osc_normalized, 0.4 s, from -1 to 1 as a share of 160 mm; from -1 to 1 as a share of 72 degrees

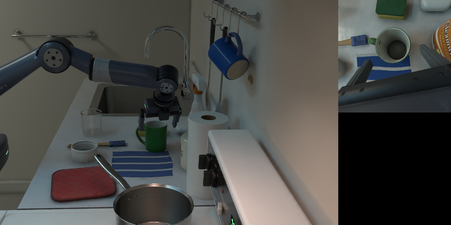R 699 90 103, -11 49 -87, 97 24 1, 110. Camera 651 -1252 624, 6 94 -33, 100 -6 2

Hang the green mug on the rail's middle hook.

[-0.044, 0.139, -0.258, 0.000, 0.000, 0.000, -1.00]
